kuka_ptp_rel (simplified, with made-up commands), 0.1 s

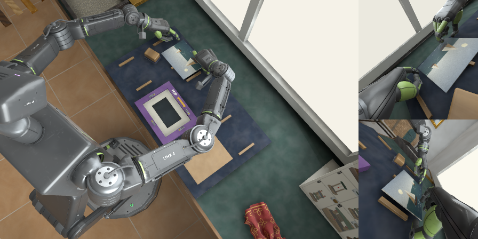R joints 66 22 -68 46 114 -50 -78, 656 -93 35, 24 22 -95, 24 93 28, 30, tips 16 16 107, 16 78 107, 6 43 74, -10 40 66, -21 39 59. L joints 63 27 -68 59 78 -43 -8, 656 124 18, 3 -16 -99, -83 54 -11, 0, tips 33 -78 94, 29 -110 121, 5 -40 64, -10 -37 59, -22 -37 54. Torso joints 415. Base. Camera 142 -401 1042, 23 20 -95, 64 -77 -1

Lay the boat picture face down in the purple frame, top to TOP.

R: PTP_REL {A1 -0.17, A2 -0.17, A3 0.15, A4 -0.41, A5 0.06, A6 -0.06, A7 -0.42}
R: GRIP(29.7)
L: PTP_REL {A1 -0.22, A2 -0.22, A3 0.05, A4 -0.43, A5 0.09, A6 0.23, A7 -0.38}
